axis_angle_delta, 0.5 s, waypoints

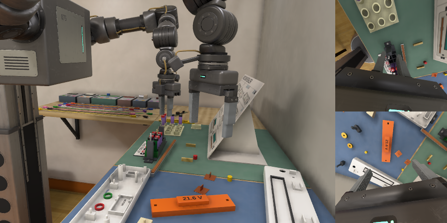R 570 -321 193, 0 0 -100, -50 86 -1, 110. L 456 78 121, 1 0 -100, 76 -64 0, 30. Camera 494 -833 337, -3 97 -23, 100 4 3

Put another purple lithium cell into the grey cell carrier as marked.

right position: 0.0 0.0 0.0
left position: 2.4 19.1 -1.5; rotation: 0.00 0.01 1.00 29.5
